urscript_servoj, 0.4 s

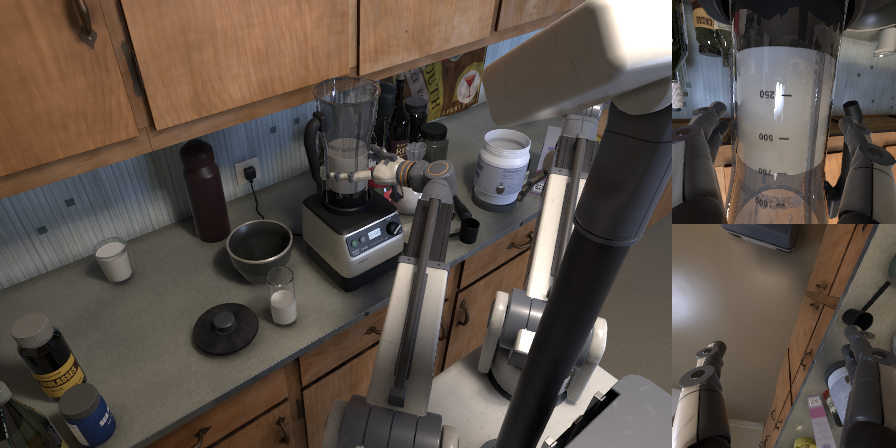R joints 58 113 70 0 -113 -76, 290 -553 234, 0 0 -100, 95 31 0, 126, tips 0 -75 146, 12 74 147, -12 74 147. L joints -51 98 140 -74 -68 -13, 630 -205 314, 95 25 -20, -25 97 0, 125, tips 0 72 145, 12 -70 146, -12 -71 146. Torso joints 692. Camera -188 416 944, 64 -45 -62, -58 -81 -2
servoj([1.0109, 1.9719, 0.070, 0.0005, -1.9724, -1.3208]) # right
rq_move(0) # right
set_thumb([0.000, -0.075, 0.146]) # right
set_index([0.012, 0.074, 0.147]) # right
set_middle([-0.012, 0.074, 0.147]) # right
servoj([-0.8953, 1.7051, 0.140, -1.2988, -1.1900, -0.2278]) # left
rq_move(1) # left
set_thumb([0.000, 0.072, 0.145]) # left
set_index([0.012, -0.070, 0.146]) # left
set_middle([-0.012, -0.071, 0.146]) # left
set_torso([0.692])

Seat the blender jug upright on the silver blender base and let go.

servoj([-1.0101, 1.7185, 0.118, -1.3208, -1.3040, -0.2100]) # left
rq_move(2) # left
set_index([0.012, -0.071, 0.146]) # left
